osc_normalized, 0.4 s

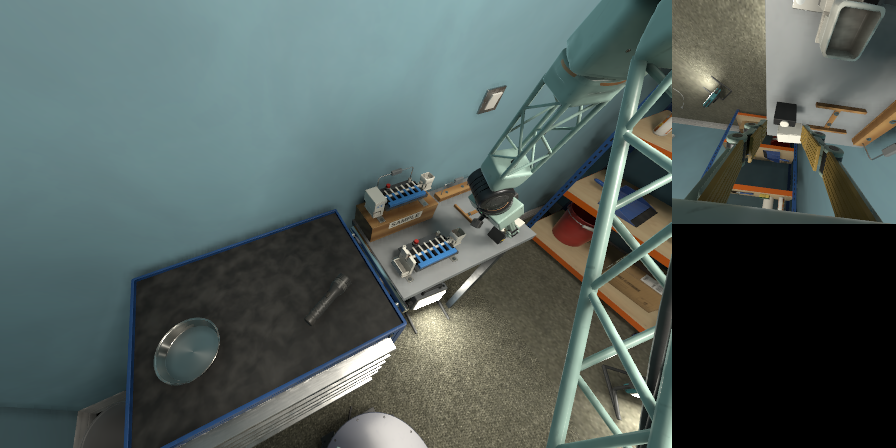R 843 172 118, 58 -28 -77, 43 91 -1, 68. Camera 38 258 819, 48 40 -78, 64 -77 0

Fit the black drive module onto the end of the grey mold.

[0.018, -0.010, -0.036, 0.005, -0.008, 0.005, 0.22]
